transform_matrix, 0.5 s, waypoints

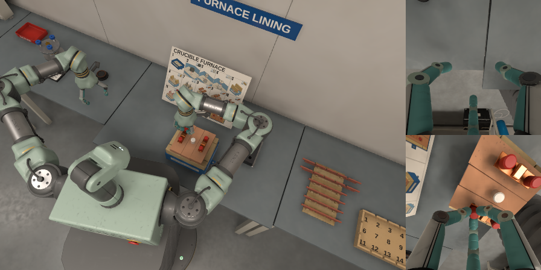R 429 -115 959, 0 0 -100, -97 25 0, 12, tips 0 -13 146, 13 7 146, -12 7 146. L 525 357 941, 0 0 -100, 29 -96 0, 90, tips 0 54 147, 46 -27 147, -46 -27 147. Base. Camera -88 -235 1953, 45 4 -89, 19 -98 6
right matrix: -0.249 -0.969 -0.004 0.429 -0.969 0.249 -0.003 -0.115 0.004 0.003 -1.000 0.959; gripper: 0.012; thumb: 0.000 -0.013 0.146; index: 0.013 0.007 0.146; middle: -0.012 0.007 0.146
left matrix: 0.957 0.290 0.000 0.525 0.290 -0.957 0.001 0.357 0.001 -0.001 -1.000 0.941; gripper: 0.090; thumb: 0.000 0.054 0.147; index: 0.046 -0.027 0.147; middle: -0.046 -0.027 0.147
base: 0.000 0.000 0.000

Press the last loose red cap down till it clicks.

right matrix: -0.249 -0.969 -0.004 0.428 -0.969 0.249 -0.003 -0.114 0.004 0.003 -1.000 0.967; gripper: 0.000; thumb: 0.000 0.006 0.135; index: -0.012 -0.007 0.128; middle: 0.013 -0.008 0.128
left gripper: 0.091
